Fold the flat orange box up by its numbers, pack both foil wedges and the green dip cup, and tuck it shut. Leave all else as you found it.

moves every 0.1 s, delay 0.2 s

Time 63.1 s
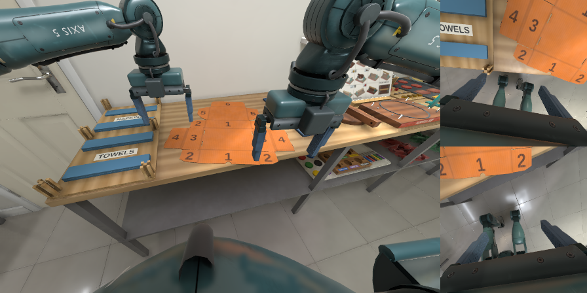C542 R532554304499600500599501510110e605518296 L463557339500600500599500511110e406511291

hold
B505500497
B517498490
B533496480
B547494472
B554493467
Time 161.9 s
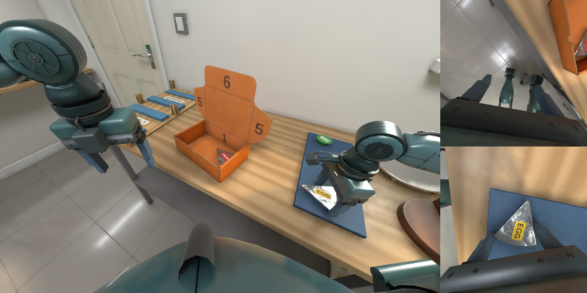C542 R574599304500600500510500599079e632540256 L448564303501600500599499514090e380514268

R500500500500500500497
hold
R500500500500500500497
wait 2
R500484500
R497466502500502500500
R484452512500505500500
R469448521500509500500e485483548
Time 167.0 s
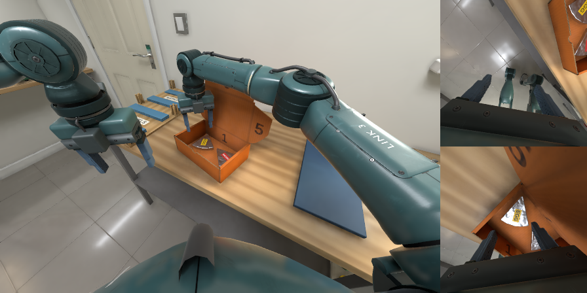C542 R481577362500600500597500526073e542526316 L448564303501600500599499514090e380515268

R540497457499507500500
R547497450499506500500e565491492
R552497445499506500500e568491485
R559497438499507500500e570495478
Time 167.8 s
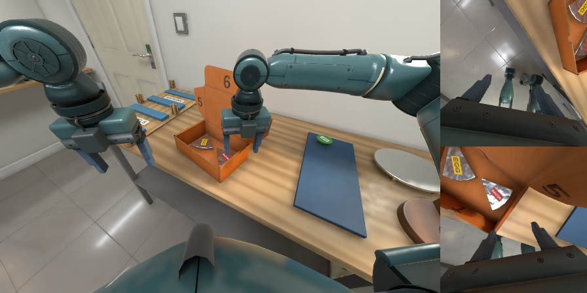C542 R520574320500600501600500506073e597521303 L448564303501600500599499514090e380514268

R524500478499508500500
R519501498498509499500
R520501515498509499500
R528502532499508500500
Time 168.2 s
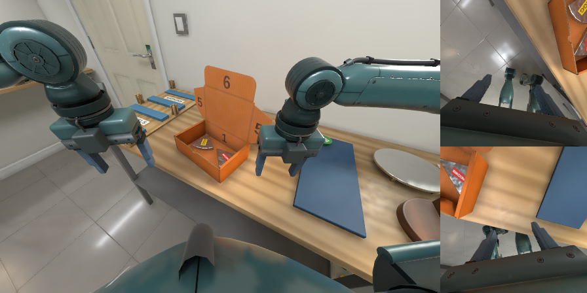C542 R535573306500600501600501494073e610523294 L448564303501600500599499514090e380515268

R538502544500508500500
R548503554500509500500
R553503560500509499500
R557504565500509499500e503504497
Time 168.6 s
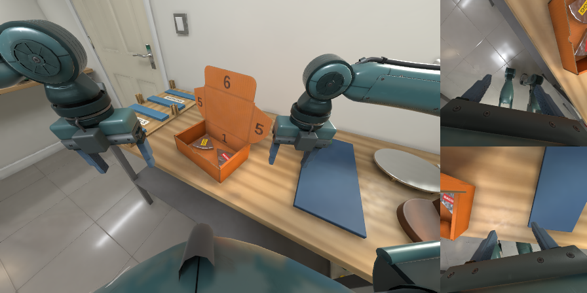C542 R548574321499600500598500481073e616527288 L448564303501600500599499514090e380515268

R559504567501508499500e497501504
R558504565501508499500e492501510
R555506561501508499500e485502519
R549507553501508499500e483501519
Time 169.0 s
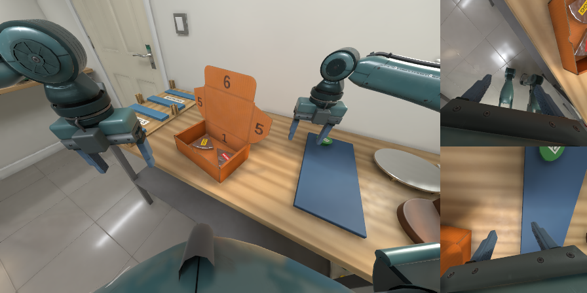C542 R572575348500600499595500469073e615529289 L448564303501600500599499514090e380514268

R546509543501508499500
R551516525501507499500
R558526508501506499500
R544521499
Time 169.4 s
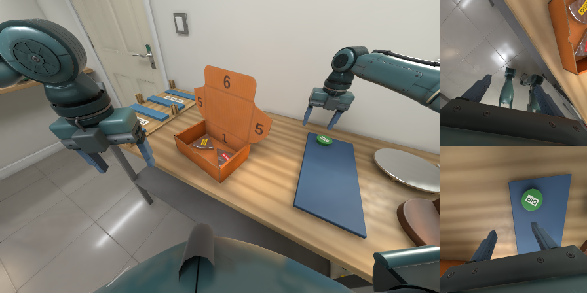C542 R593579368500600499590500457073e609530296 L448564303501600500599499514090e380514268

R518508499
hold
hold
hold
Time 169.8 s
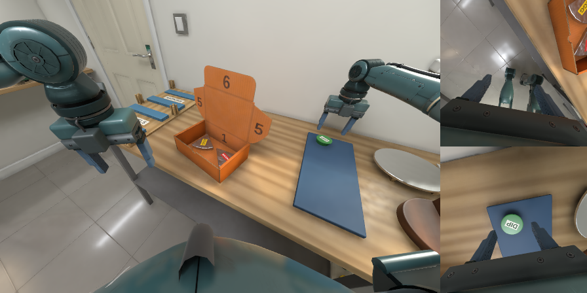C542 R608586369500600500589500454073e611533294 L448564303501600500599499514090e380514268

hold
R499500500
hold
hold
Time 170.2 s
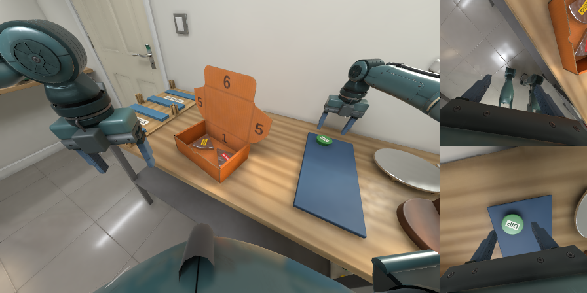C542 R608586369500600500589500454073e611533294 L448564303501600500599499514090e380514268

R497515498
R495529497
R497532498
R499525499e500507501
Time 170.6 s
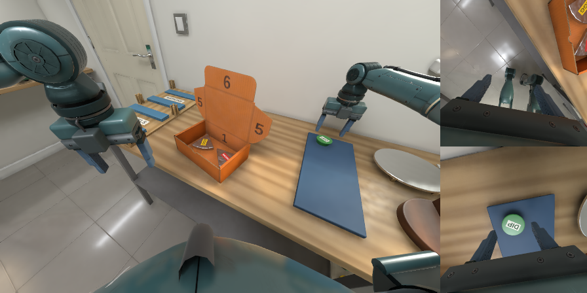C542 R606592368500600500589500454073e612535293 L448564303501600500599499514090e380515268

R500514499e500501500
R500505500
hold
R500500500500500501497
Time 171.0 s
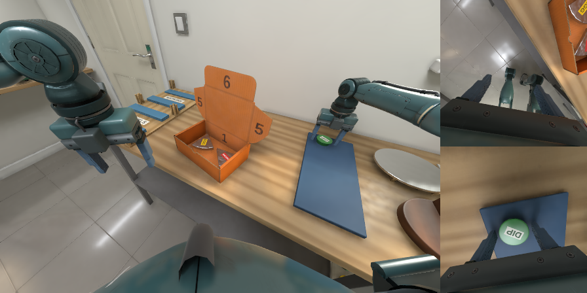C542 R606598368500600500589499454073e612537294 L447564303501600500599499514090e380514268

hold
R500500500500500500497
hold
R500500500500500500497
